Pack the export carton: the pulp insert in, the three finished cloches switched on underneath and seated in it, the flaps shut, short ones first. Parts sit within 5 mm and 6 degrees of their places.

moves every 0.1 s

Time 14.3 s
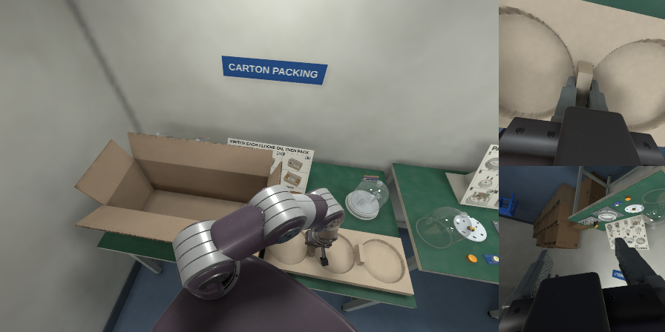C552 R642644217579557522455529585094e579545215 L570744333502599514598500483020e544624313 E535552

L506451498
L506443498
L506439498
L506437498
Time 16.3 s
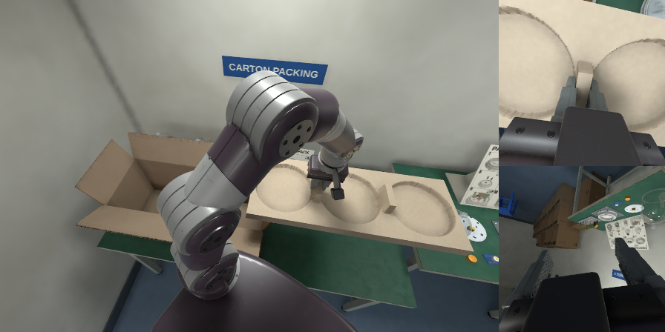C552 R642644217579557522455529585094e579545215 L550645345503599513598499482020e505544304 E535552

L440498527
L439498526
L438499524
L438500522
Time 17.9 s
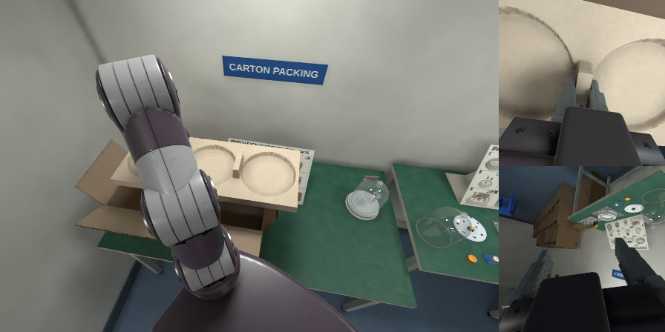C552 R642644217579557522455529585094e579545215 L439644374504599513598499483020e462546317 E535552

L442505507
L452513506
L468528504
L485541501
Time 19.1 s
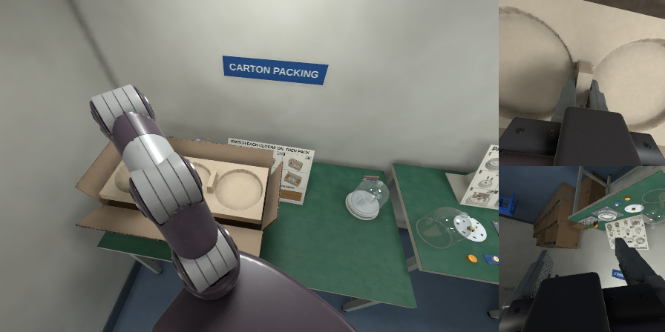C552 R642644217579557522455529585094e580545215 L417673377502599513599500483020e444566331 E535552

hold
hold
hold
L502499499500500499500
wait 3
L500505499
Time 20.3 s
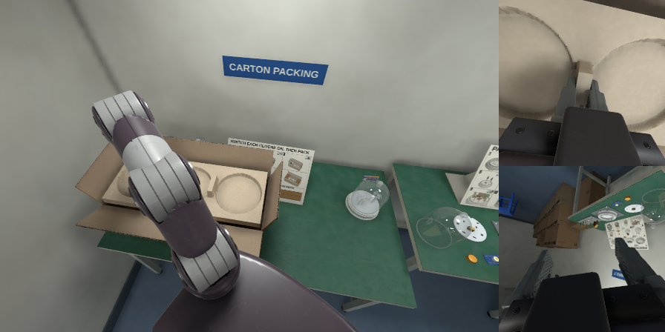C552 R642644217579557522455529585094e580545215 L417681376503599513599500483020e442571333 E535552

L501523499
L501527499501500499500
L501532499
L501539499
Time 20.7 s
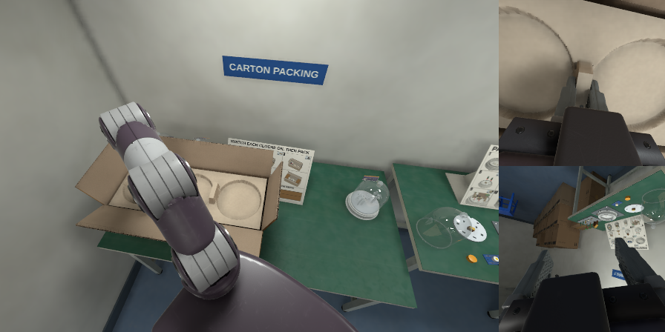C552 R642644217579557522455529585094e580545215 L416694376503599514599499483020e439580336 E535552

L501545500
L501548500
L501549499
L501549499
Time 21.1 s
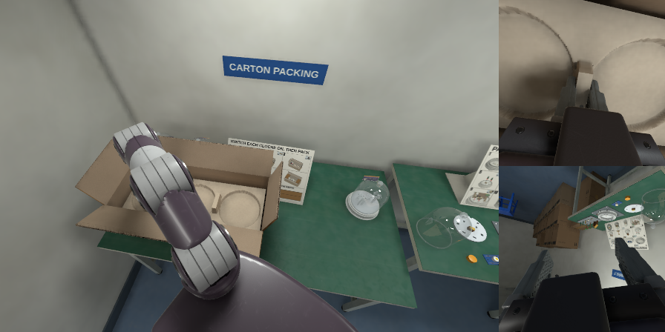C552 R642644217579557522455529585094e580545214 L417716376503599514599499483020e436599340 E535552

L501548499
L501548499
L501546499
L501538500
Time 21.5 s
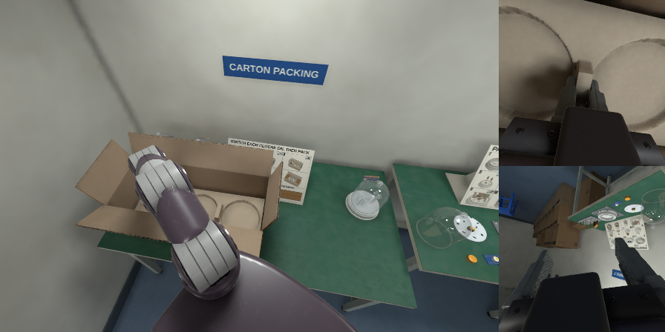C552 R642644217579557522455529585094e580545214 L417738376503599514599499483020e435620342 E535552

L501529500
L501519500
L501512499
L501507499
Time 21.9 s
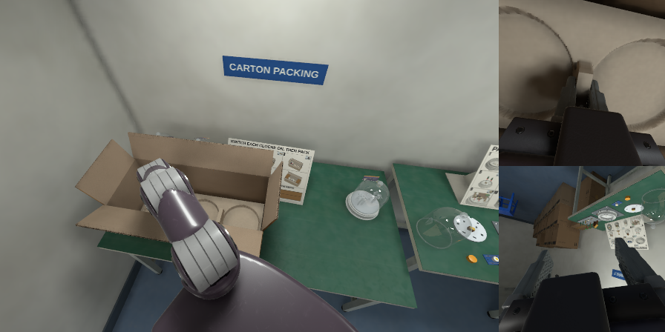C552 R642644217579557522455529585094e580545214 L417748376503599514599499483020e436631341 E535552

L500503500500500500500
L501501500
L501500500
hold
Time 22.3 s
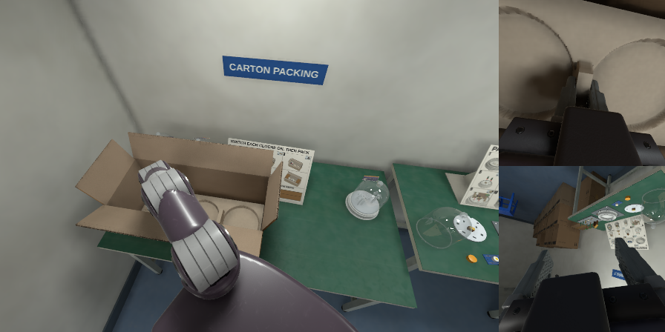C552 R642644217579557522455529585094e580545215 L417749376503599514599499483020e436632341 E535552

hold
L500499500
hold
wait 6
R499502507502496502460 L501499500500500500524
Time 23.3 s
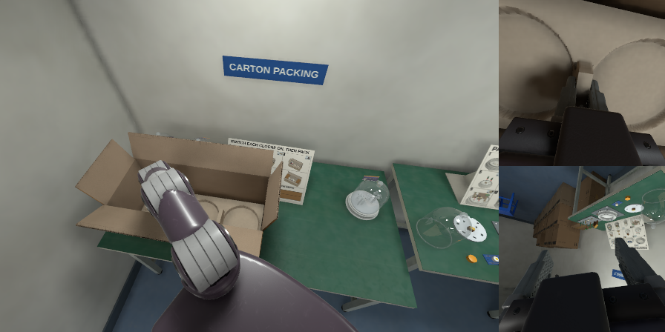C552 R642644218579557523455529584091e580545215 L417749376503599514599499483020e436632341 E535552

R497504517504492504460 L501498499500500500530
R492509530506485507460 L501493500
R484513540507478511466 L501485502500500501500
R474518541506474516500 L502472504
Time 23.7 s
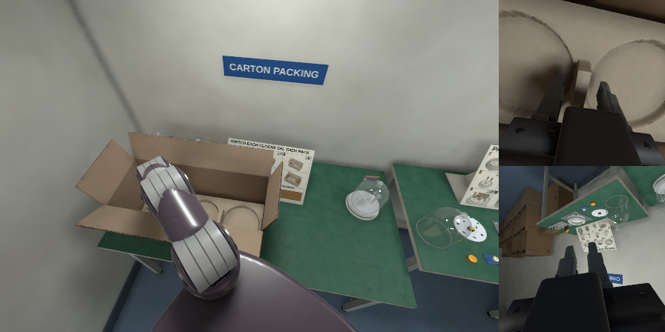C552 R637649232561564546431514571020e584546214 L417745377503599514599500483050e436628341 E535552

R466523537504471519500 L502459505
R461526525499470521500 L501449506
R459528511493470521500 L501443505
R464529495487471518500 L502441505
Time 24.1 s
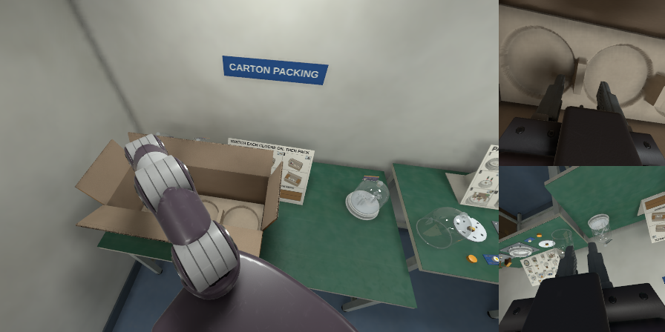C552 R619660241515579559407491535020e594548213 L417722379502599515599500483050e436608343 E535552

R472530483482471514500 L502441505
R484530473478472509500 L501441505
R498528465476473504500 L503442505499501499500
R514526462475473498500 L508443506499504499500
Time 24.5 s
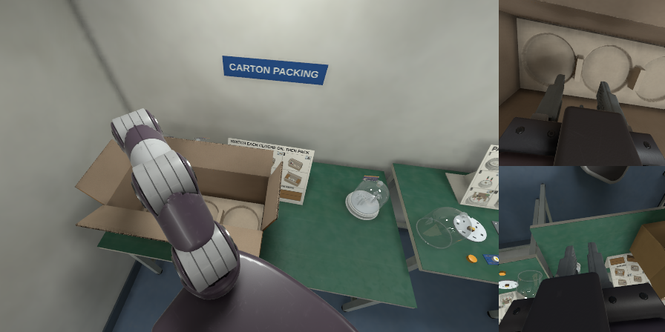C552 R615673229486595530401486498020e604552215 L418696382502599514598500482050e440586340 E535552

R529523464476472492500 L514444507499508499500
R545519477480472486500 L525449508499515499500
R557515492486472482500 L535456509499521499500
R563511507491471480500 L542466510499525499500
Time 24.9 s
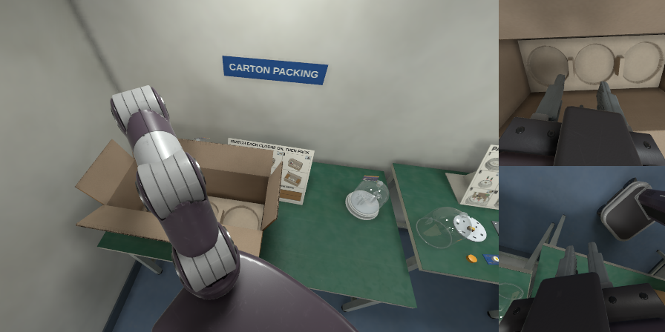C552 R635681221502600501409502459020e613557222 L430675386506599513591500458050e449570336 E535552

R564508519494471479500 L545475509500527499500
R562504526496471478500 L546480509501528498500
R561500531496472477500 L547482509501529498500
R559497535495473476500 L547482508501529498500
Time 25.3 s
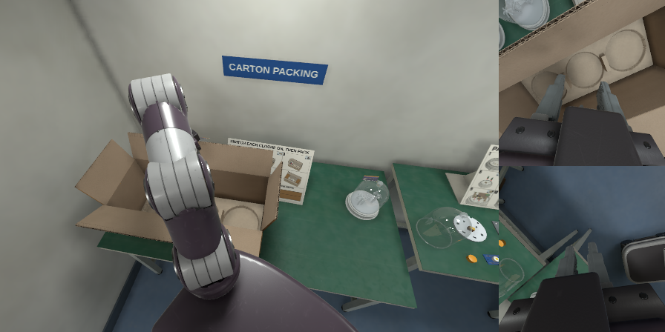C552 R663683233534594501439523424020e618563230 L451666390512599510565500424050e459563336 E535552

R555493538495474476500 L546483508502528498500
R553487540494475474500 L546483508502528498500
R551483542494476473500 L547482508503529497500
R547477545494478472500 L547482508503529497500
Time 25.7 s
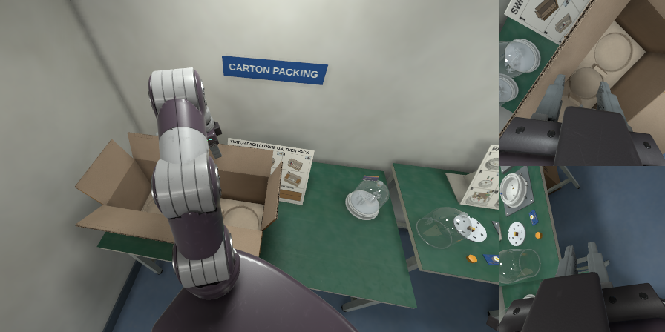C552 R686677252564576511482529406020e621569239 L472659394518598507526503404050e469560336 E535552

R542472547495480471500 L546484508504528497500
R536468549496481470500 L545487508504528496500
R529463551497482469500 L546490508504528496500
R520460553498483469500 L546492509505528496500
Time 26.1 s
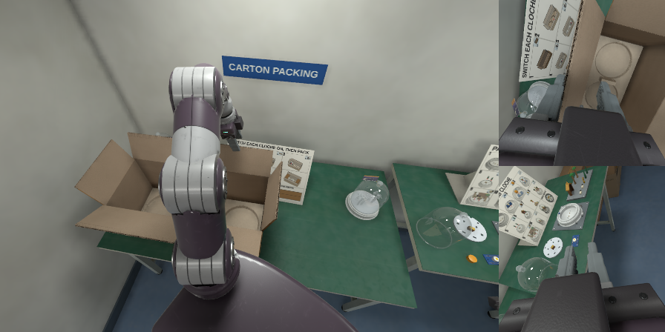C552 R701662274586543528520522405020e622575248 L492654397524597504484508402050e477560337 E535552

R513457554499484469500 L546494508506527496500
R504455554501484469500 L542497507506525496500
R496454552503484470500 L537497506505522497500
R490459545504486473500 L526498504504516497500
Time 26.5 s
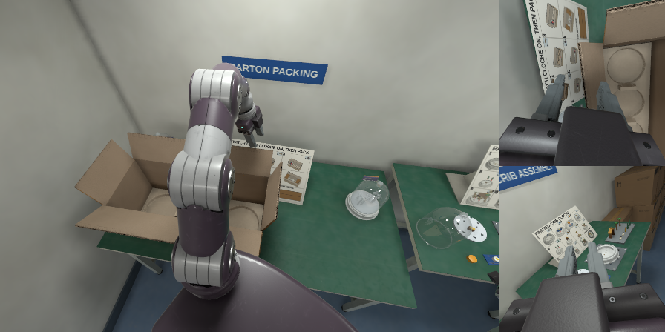C552 R702644297587503548548508413020e622581255 L510653400529596502451516414050e485562339 E535552

R486464537504489477500 L516499503503510498500
R487475525504492484500 L507500501
R491485514503495490500 L502499499501501499500
R496492505
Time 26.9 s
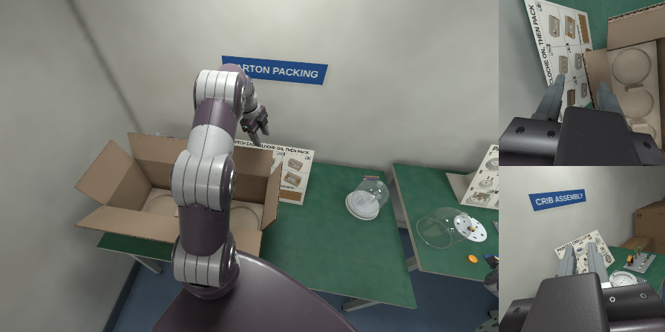C552 R698635307581484556557500418020e621584259 L513653401530595502447519418050e487563340 E535552

R498496501501499498500
L499499500
R499500499 L499499500
hold
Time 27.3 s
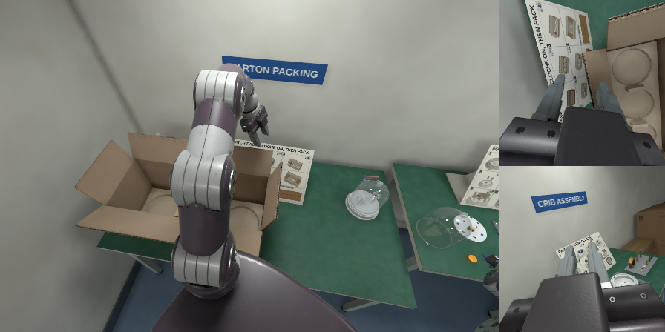C552 R698634307580483557558500418020e621584260 L513653401530595502447519418050e486563340 E535552

hold
R499498498 L498499499
hold
L498499498
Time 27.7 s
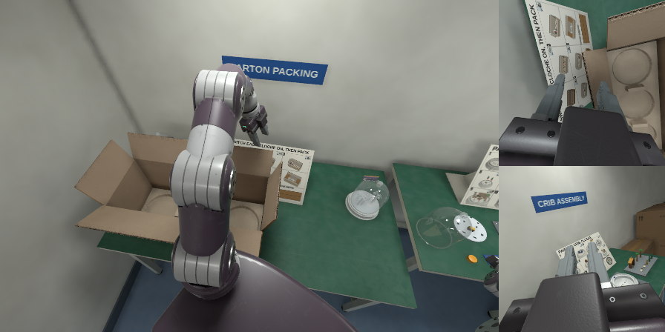C552 R698634307580483557558500418020e621584259 L512653401530595502447519418050e486563340 E535552

R499499499
hold
hold
B502498499
B507493494
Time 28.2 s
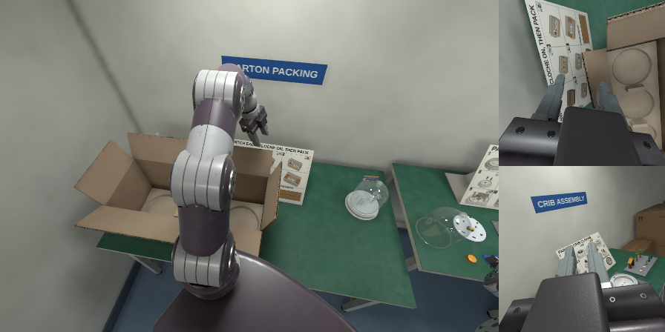C552 R698634307580482557558500418020e622584260 L513653401531595502447519418050e487563340 E535552

R500500499 B514485488
B522477482
L506499499 B528470477
B534464472
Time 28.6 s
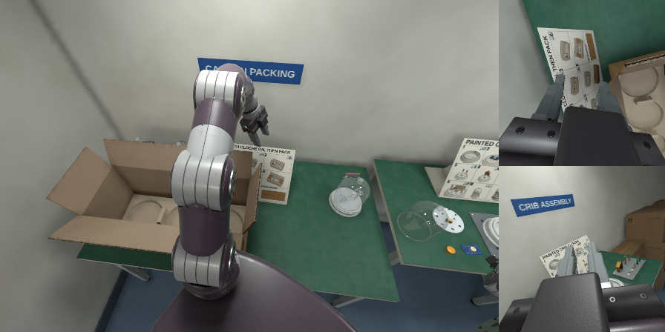C552 R698634307581483557558500418020e620585260 L513653401531595502447519418050e484563339 E535552

B539459468
B542456465
B543453464
B544452463
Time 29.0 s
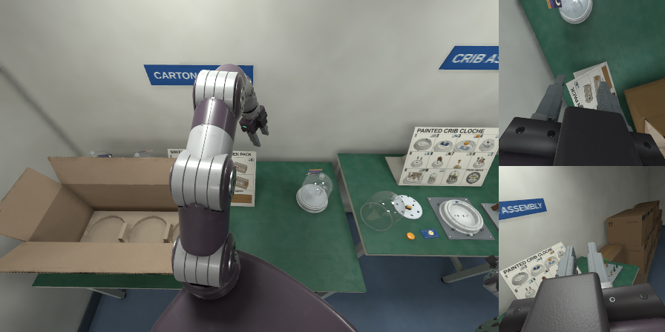C552 R698634307580483557558500418020e618584260 L512653401530595502447519418050e482563339 E535552

B543453463
B541455465
B539459468
B535463471
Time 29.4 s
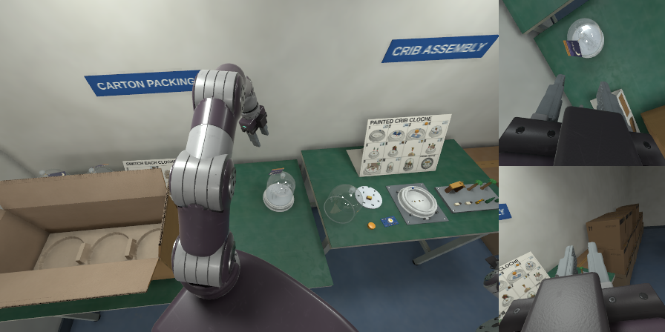C552 R697635306580483557558501418020e617584260 L512653401530595502447519418050e481563339 E535552

B529469476
B523476481
B516484487
B508491493
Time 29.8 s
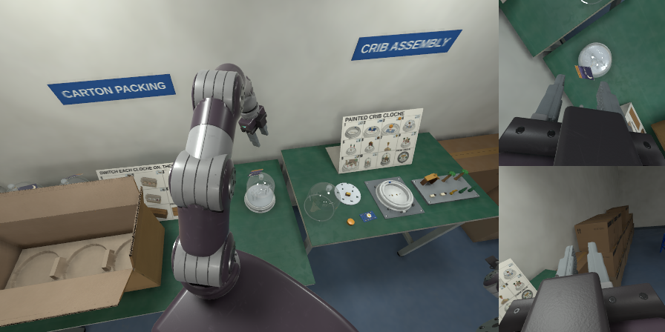C552 R696635306580483557558501418020e618584259 L511653401530595502447519418050e483563339 E535552

hold
hold
hold
hold
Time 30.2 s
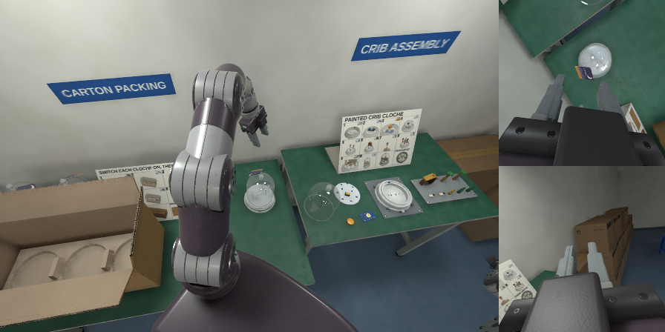C552 R698634307580482557558500418020e622584259 L512653401531595502447519418050e487563340 E535552

hold
hold
hold
hold
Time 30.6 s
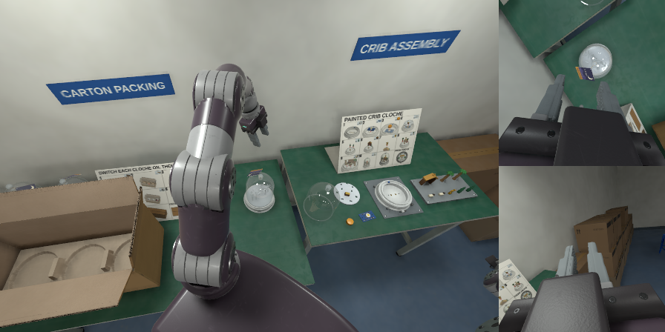C552 R697634307580483557558500418020e621584259 L512653401530595502447519418050e486563340 E535552

hold
hold
L499506499499500500500
L499515499498500501500
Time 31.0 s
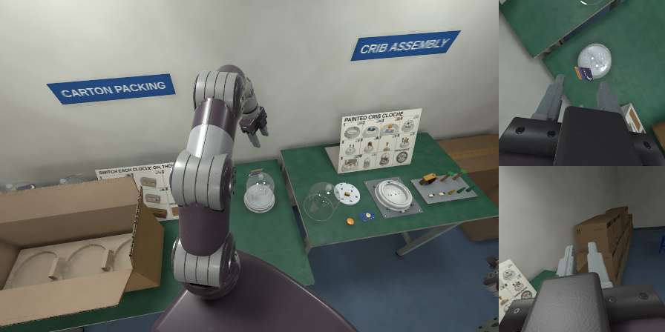C552 R698634307580483557558500418020e621584260 L512655401530595501447518417050e486564341 E535552

L498529498496501501500
L498542497494501501500
L497551498494501502500
L496555498493501502500
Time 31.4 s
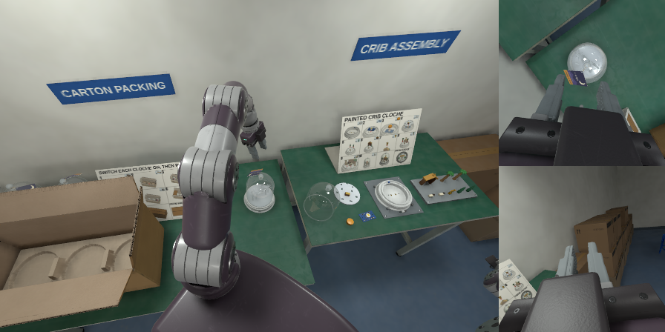C552 R698634307580483557558500418020e621584259 L511675400528596491445508417050e488576349 E535552

L497552497493500501500
L497546497495500501500
L497533497497501501500
L498519498498500501500
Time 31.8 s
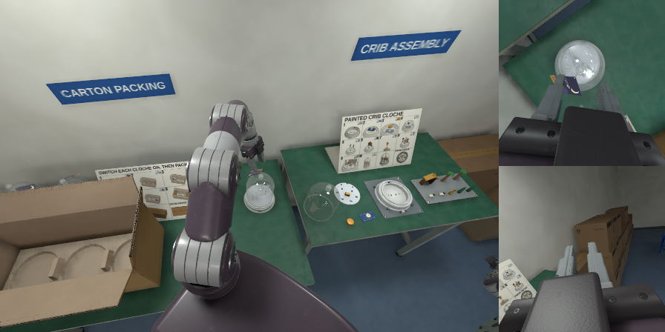C552 R697634306580483557558500418020e621584259 L510693399526595483444501417050e488593355 E535552

L499508499
hold
hold
hold
hold
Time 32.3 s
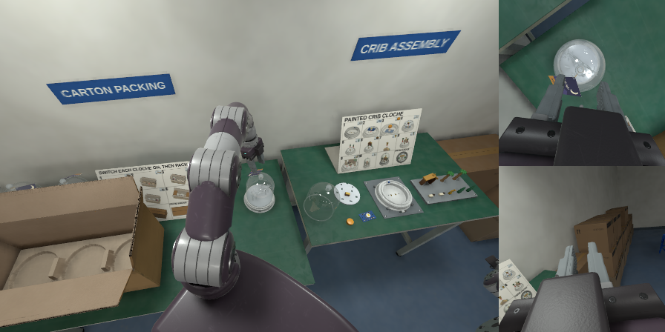C552 R698634307580483557558500418020e621584259 L510694400526595483444500417050e488595356 E535552

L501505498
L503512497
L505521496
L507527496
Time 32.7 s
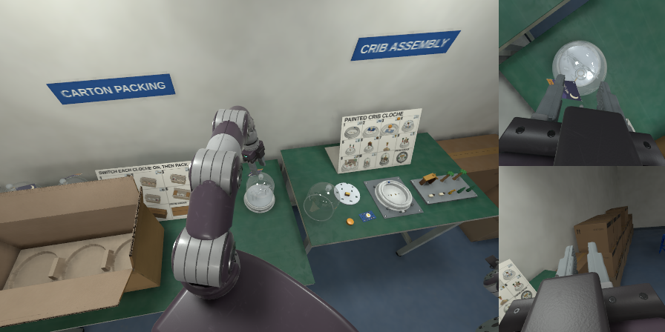C552 R698634307580483557558500418020e621584259 L512700399526595483444500417050e489599357 E535552

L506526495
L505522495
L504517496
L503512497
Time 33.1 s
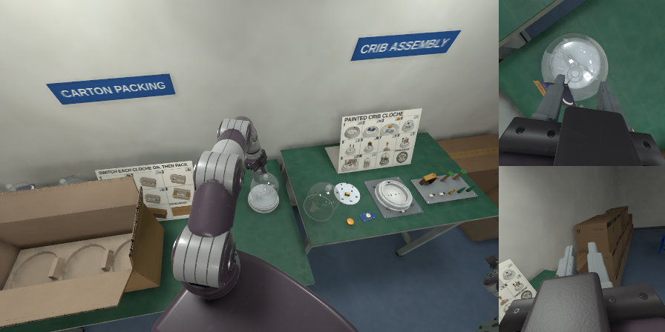C552 R697634307580483557558500418020e621584259 L514710397526595483444500417050e491607357 E535552

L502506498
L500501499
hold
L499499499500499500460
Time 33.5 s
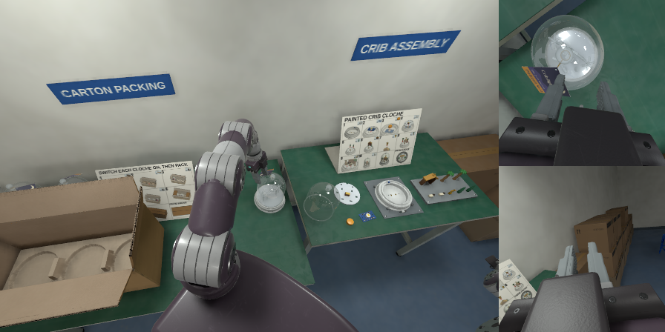C552 R698634307580483557558500418020e621584259 L515712397526595483444500417050e491609357 E535552

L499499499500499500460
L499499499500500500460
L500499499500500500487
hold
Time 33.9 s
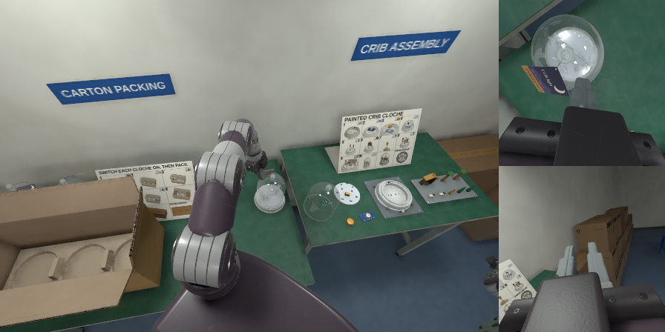C552 R698634307580483557558500418020e621584259 L515712397526595483445500416000e491609357 E535552

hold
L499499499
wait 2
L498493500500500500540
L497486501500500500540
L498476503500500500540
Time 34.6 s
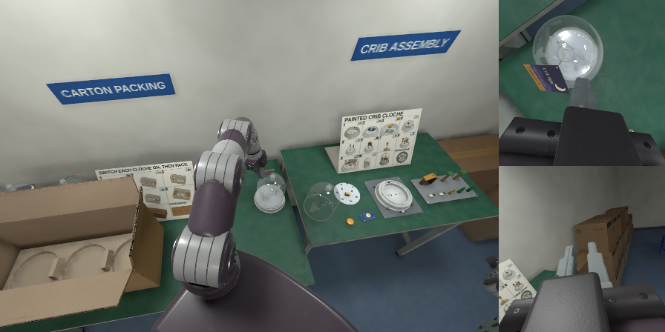C552 R698634307580483557558500418020e621584259 L514709397526595483445500416000e491606357 E535552

L502469504500500500540
L513469503500500500540
L523473502500500500540
L521482501500499500516
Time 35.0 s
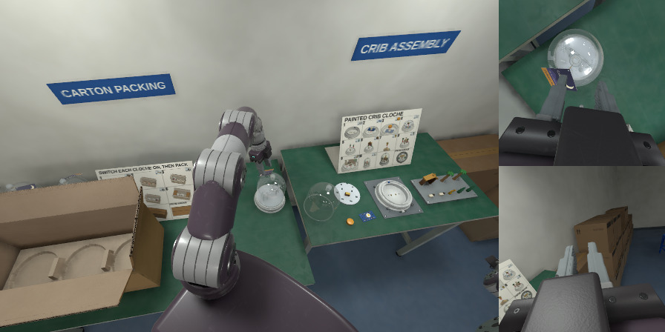C552 R698634307580483557558500418020e621584259 L520697399526595484445500416044e494598356 E535552

L514490500
L506495499
L501498499
hold
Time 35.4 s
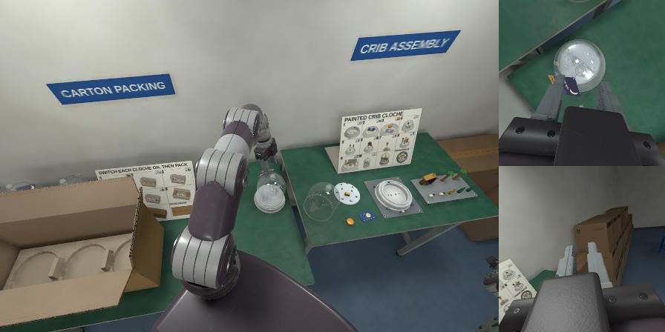C552 R697634307580483557558500418020e621584259 L524694399526595484446500416050e496596355 E535552

hold
L501505499
L503512498
L505521497500501499500
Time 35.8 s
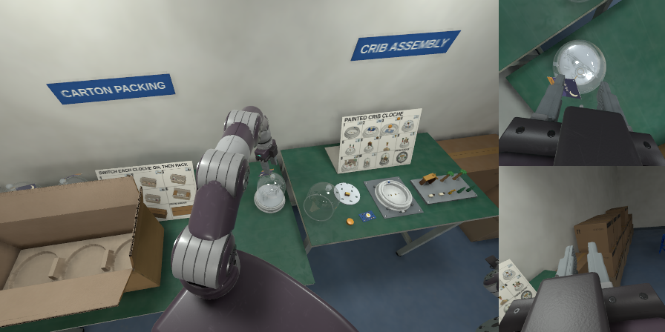C552 R698634307580483557558500418020e621584259 L525697399526595484446500416050e497599356 E535552

L506526496
L506526495
L505522495
L504517496
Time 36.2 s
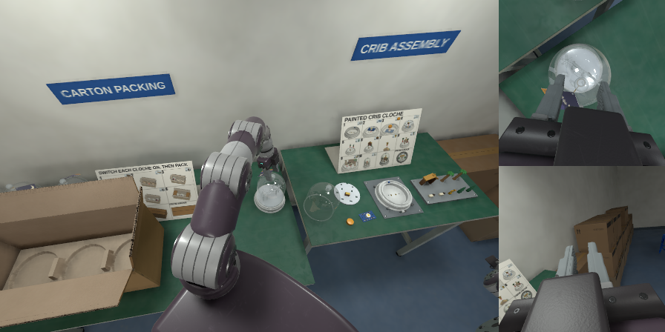C552 R697634307580483557558500418020e621584259 L528708397526595483445500416050e498608356 E535552

L503512496
L501506498
hold
L499499499
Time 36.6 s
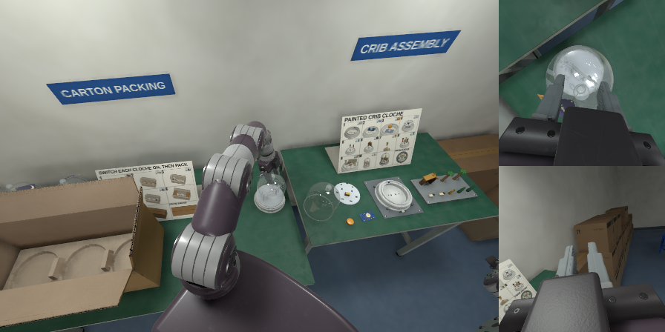C552 R697634307580483557558500418020e621584259 L528712397526595483445500416050e499611356 E535552

L499499499500500500460
L499499499500500500460
L499499499500500500460
L499499499500500500478
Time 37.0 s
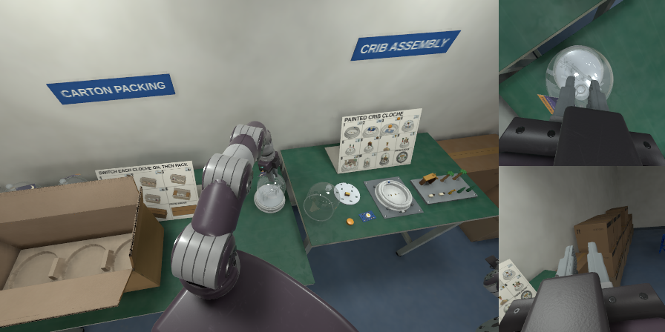C552 R697634307580483557558500418020e621584259 L528712397526595483445500416022e499611356 E535552

hold
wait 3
R493500503500498501500 L499493499
R486503509500496501500 L500485499
R475505516499493502500 L500474500500498500500
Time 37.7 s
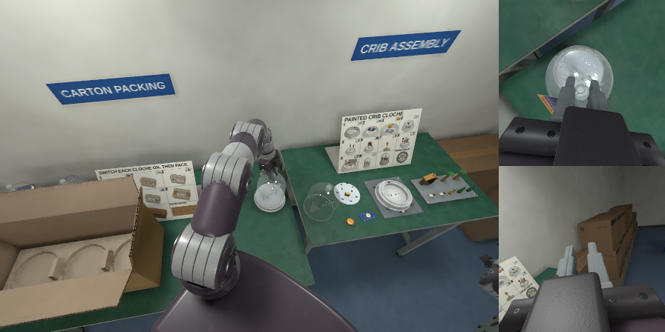C552 R693636310578484560561501421020e620584260 L529708396526595483446500416022e499609356 E535552

R465508524499489503500 L499465499500496500500
R457510529500486503500 L499457498501489501500
R451512533500485503500 L499451497501482502500
R450512534501484502500 L500447496501477502500
